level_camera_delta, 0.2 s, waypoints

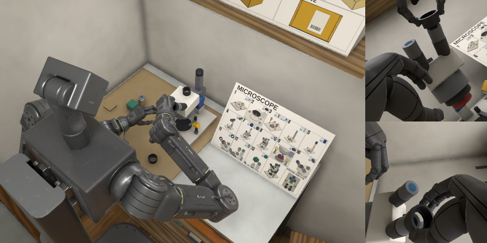R -45 1005 873, 46 66 60, -49 -37 79, 34, tips 13 15 104, 20 61 105, 5 62 105, -9 35 47, -18 35 43. L -123 1122 918, 71 57 41, -50 82 -28, 38, tips 12 -14 105, 20 -65 105, 5 -65 105, -8 -34 55, -18 -32 50. Base. Camera 1278, 0 78 62, 100 0 0

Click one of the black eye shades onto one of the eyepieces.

R503505504500500500485t502523494i499489498m500489497r500500500l500500500 L500500500500500500501t500500500i500500500m500501500r500499499l500500499 B500500500
